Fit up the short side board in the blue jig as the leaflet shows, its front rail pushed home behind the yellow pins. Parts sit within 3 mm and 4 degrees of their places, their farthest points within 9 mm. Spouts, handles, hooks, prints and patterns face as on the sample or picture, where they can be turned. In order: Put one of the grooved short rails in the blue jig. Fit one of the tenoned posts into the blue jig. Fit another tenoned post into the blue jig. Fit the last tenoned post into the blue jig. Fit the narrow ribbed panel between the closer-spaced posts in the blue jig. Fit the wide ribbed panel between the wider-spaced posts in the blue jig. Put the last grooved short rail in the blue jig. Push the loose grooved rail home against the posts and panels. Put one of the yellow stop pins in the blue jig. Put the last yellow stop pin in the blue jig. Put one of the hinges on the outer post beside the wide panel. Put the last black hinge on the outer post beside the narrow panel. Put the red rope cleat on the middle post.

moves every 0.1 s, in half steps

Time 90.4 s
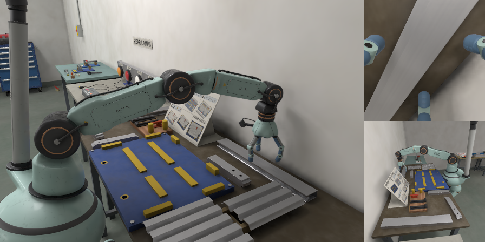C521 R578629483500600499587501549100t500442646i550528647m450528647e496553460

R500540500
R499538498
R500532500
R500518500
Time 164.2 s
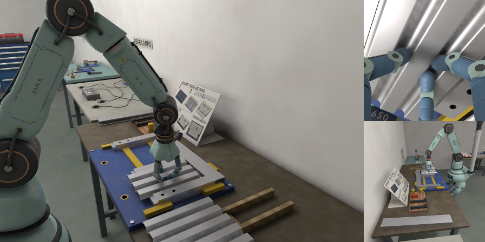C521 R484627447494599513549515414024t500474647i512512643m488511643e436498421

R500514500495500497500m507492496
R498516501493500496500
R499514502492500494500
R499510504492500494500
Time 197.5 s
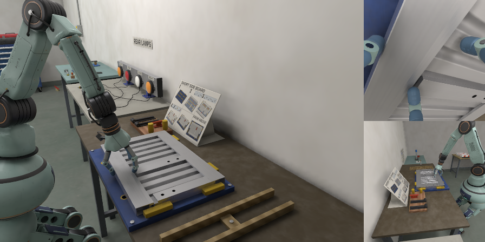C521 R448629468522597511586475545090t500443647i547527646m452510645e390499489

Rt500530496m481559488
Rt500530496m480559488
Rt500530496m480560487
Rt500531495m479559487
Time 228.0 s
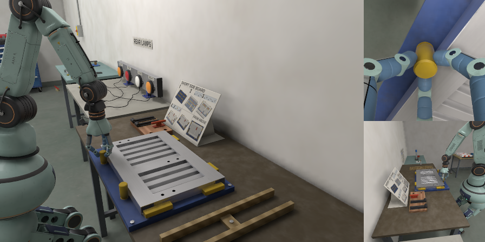C521 R420626488500600501587500550022t500482647i517510646m484510646e373491500

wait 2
R500500500t500518491i479487487m521487487
Rt500514493i483489490m517490490
Rt500505498i494496497m506496497
Rt500499500i501501500m499501500
Rt500497500i503502500m497502500
Rt500495500i504502500m496502500
Rt500491500i507504500m493504500
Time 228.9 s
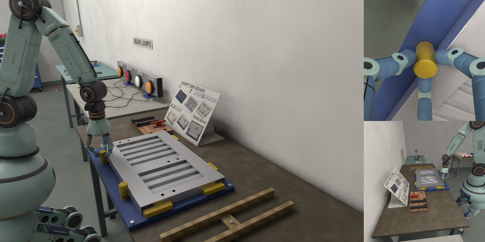C521 R420626488500600501587500550027t500480647i519511646m482511647e373491500

Rt500493500i505503500m494503500
Ri502501500m496502500
R500498500t500499500m499500500
R500482500
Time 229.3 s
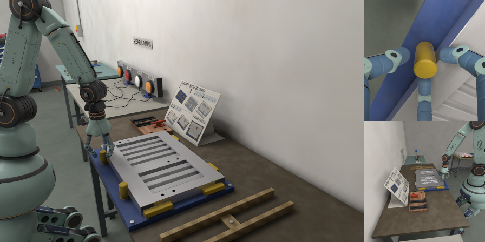C521 R420626488500600501587500550040t500472647i524514646m476514647e373491500

R500466500
R500460500
R500464500
R500480500
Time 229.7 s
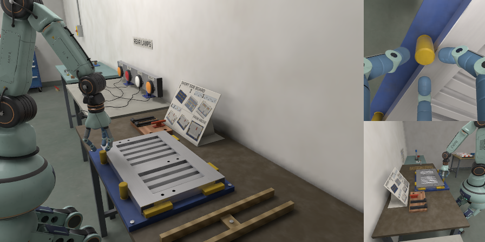C521 R420618488500600501587500550039t500472647i524514646m476514647e365489501

R500494500
hold
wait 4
R500502500
hold
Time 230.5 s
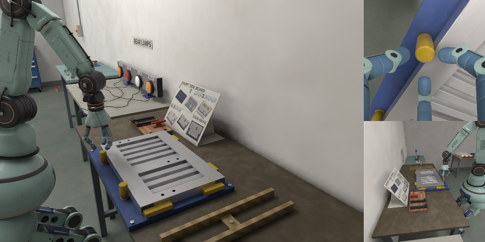C521 R420618488500600501587500550039t500472647i524514646m476514647e365489501

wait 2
Rt500498501i503502501m497501501
Rt500485504i514508504m486508504
Rt500470504i530518504m470517504
Rt500456500i540523500m461523500
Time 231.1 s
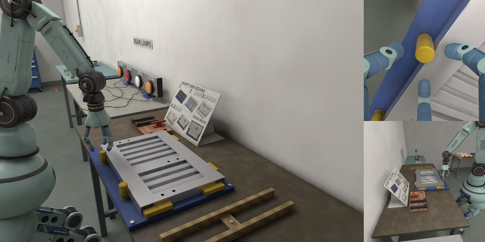C521 R420618488500600501587500550068t500458651i536521650m464521651e365489501

Rt500463497i535520496m465520496
hold
Rt500487497
hold
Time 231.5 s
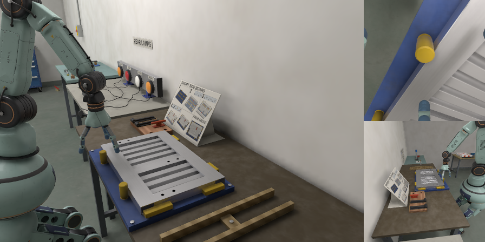C521 R420618488500600501587500550142t500420648i570540647m430540647e365489501

hold
Rt500500499
R502500506500502500500t500514500i489494500m510494500
R504500515500506500500
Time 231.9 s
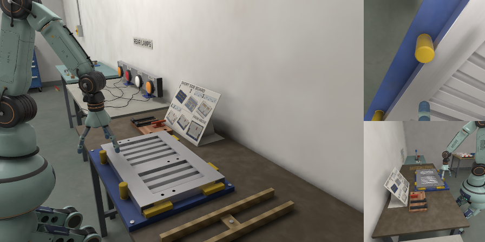C521 R420618489500600501587500549142t500417647i571541647m429541647e365489501

R506502527500512500500t500511500i490494500m510495500
R508502542500516500500t500507499i491495499m509495499
R511502555500520500500t500506500i490494500m509495500
R514504565500526500500t500505500i490494500m509494500
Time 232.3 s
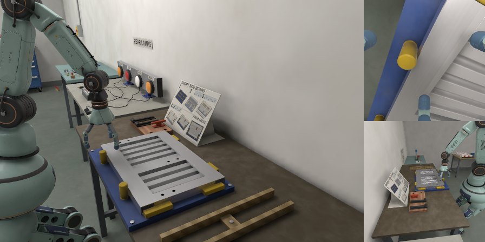C521 R422618496500600500591500541116t500433647i556533647m443533647e366490502

R516504572500530500500t500506500i489494500m510494500
R515504577502530499500t500507500i490494500m510494500
R516504579502530499500t500508500i490494500m510495500
R515504577502530499500t500508500i490494496m510494498
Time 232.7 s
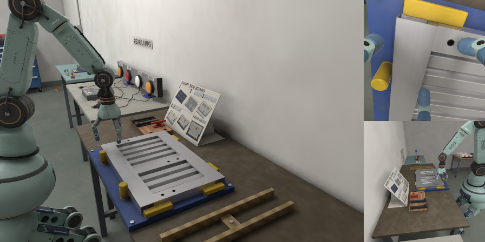C521 R426619513500600499598500518090t500442647i543525647m456525647e369491505

R515504577502532499500t500509500i490494492m510494494
R517504576502532499500t500509500i489494488m510494490
R518504578502532501500t500509500i489494490m511494488
R516504579502530501500t500512493i490494493m510494491
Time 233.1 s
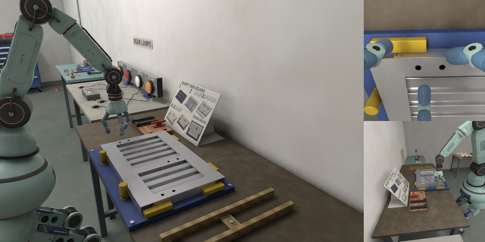C521 R430620530500600499600500494061t500453647i529517636m469518637e374494510

R516504579502530499500t500512490i497498497m509495495
R515504577500530500500t500512488i497498499m503498499
R515504577500532500500t500511492i498499500m503498500
R517504576502532499500t500509495m502499500
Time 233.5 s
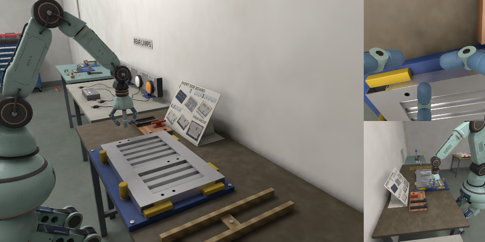C521 R433621545500600499597500474043t500467636i524514633m476513633e379497516

R517504576502530499500t500505499i499499499m502499499
R516504579502530499500t500499501i493496496m507496496
R516504579502532499500t500494502i499500500m501500500
R515504577502532499500t500502499m499501501
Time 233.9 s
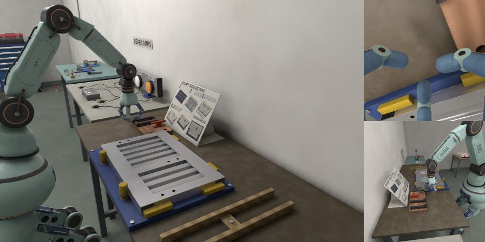C521 R437622564500600499586500450033t500470634i519511631m481511631e384503524

R515504575500530500500
R517504574500530500500
R518504578502530499500
R515504577502530499500
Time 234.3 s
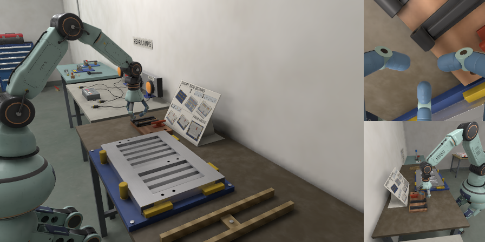C521 R441623580500600499573500431035t500474633i521513633m478513633e389510532

R515504575502530499500
R514504573500528500500
R514504565500526500500
R511504553502522499500
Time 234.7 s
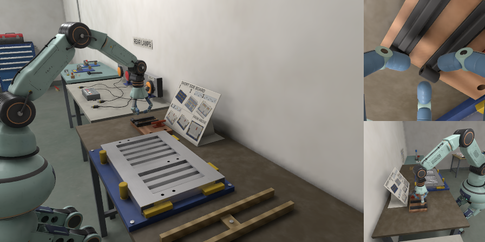C521 R444624595499600499557499418035t500474633i521513633m478513633e392518541

R509502539502516499500
R505502526500510500500
R504500515500506500500
R502500508
